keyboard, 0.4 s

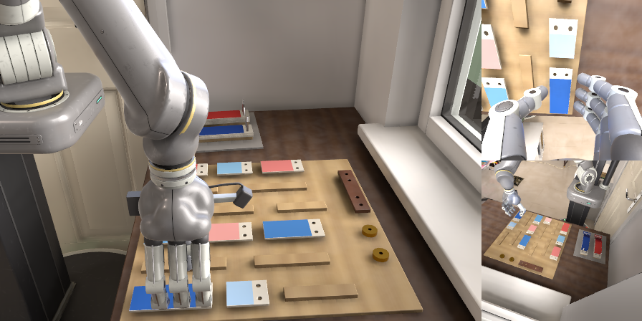R -95 484 493, 0 100 -1, 4 -1 -100, 52, tips 0 -39 176, 30 37 178, 0 37 178, -30 37 178. Camera 548, -1 50 87, 100 2 0

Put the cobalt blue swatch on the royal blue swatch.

> f11 s1
